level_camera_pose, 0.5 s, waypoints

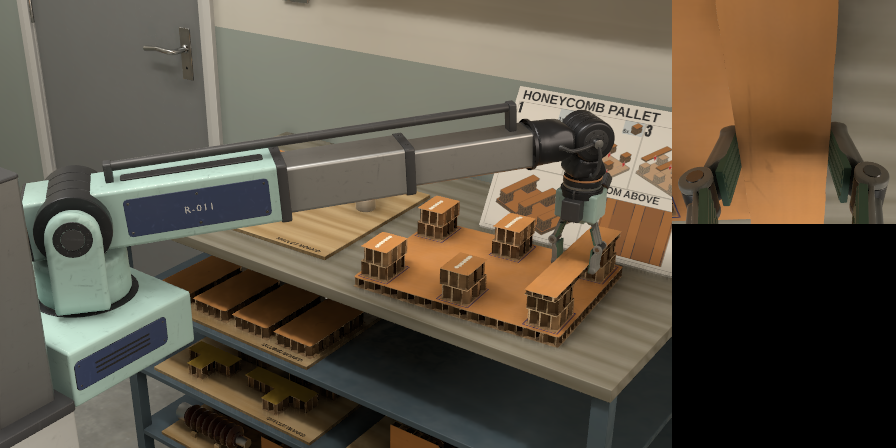R 398 757 1501, 0 100 0, 82 0 -57, 54. Camera 843, -1 41 91, 100 2 0
R600689625500600500582500443054

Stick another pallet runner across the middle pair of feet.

R600687625500600500582500443069
